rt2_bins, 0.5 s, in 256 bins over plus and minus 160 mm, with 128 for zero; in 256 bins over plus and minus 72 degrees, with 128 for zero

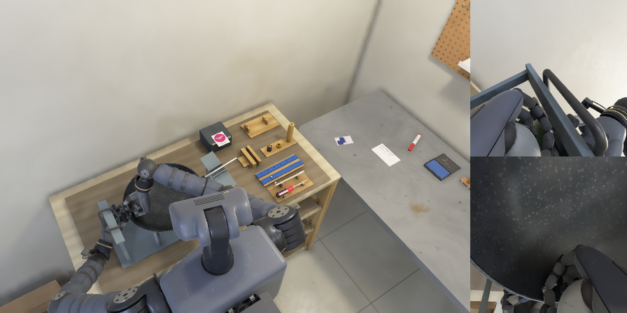R 550 119 179, 12 86 -49, -40 -41 -82, 0, tips 16 37 106, 19 52 108, 7 45 63, -10 43 57, -22 41 51. L 558 118 177, -4 -94 35, -99 -1 -14, 0, tips 17 -36 105, 19 -55 108, 7 -44 65, -10 -43 57, -22 -41 52. Base. Camera -294 184 1478, 52 -34 -78, -52 -85 2

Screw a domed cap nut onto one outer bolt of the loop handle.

0 130 125 127 91 53 189 241 127 123 130 127 134 128 128 128 129 128 128 129 128 128 128 128 128 128 128 128 128 255 128 128 128 128 128 128 128 128 128 128 128 128 128 128 128 128 128 128
